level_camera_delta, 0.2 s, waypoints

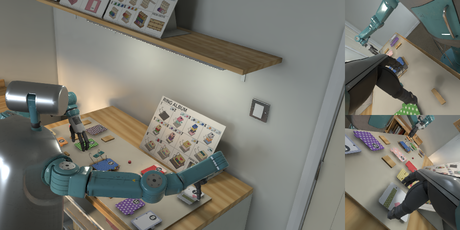R 145 953 1211, -1 100 1, -75 -1 66, 87, tips 15 -4 124, 21 98 125, 5 98 125. L -381 918 1470, 3 100 1, -69 1 73, 88, tips 15 4 124, 21 -99 125, 4 -98 126. Base. Camera 1005, 3 44 90, 100 -8 0

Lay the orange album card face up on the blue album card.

R500500500500500500501t500500500i500501500m500500500 L411518553500498499499t500500500i500500500m500500500 B500500500
